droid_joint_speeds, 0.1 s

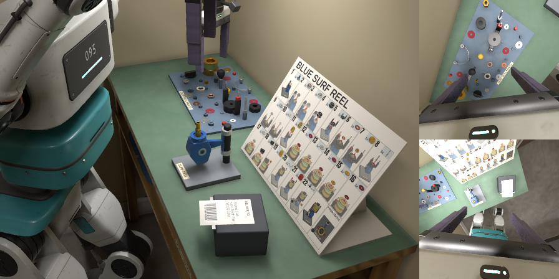R joints 139 1 -99 71 139 -99 70, 370 45 405, 0 0 -100, 0 -100 0, 128. L joints 89 104 -84 109 93 -96 -17, 292 539 141, 0 -1 -100, -37 -93 1, 128. Torso joints 324. Base. Camera 552 -786 757, -16 81 -56, 98 20 1

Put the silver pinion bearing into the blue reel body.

[0.00, 0.00, 0.00, -0.01, 0.00, -0.01, 0.00, 0.00, 0.03, -0.05, -0.04, 0.01, -0.05, -0.01, -0.01, 0.00, -0.003, 0.000, 0.000, 0.00]
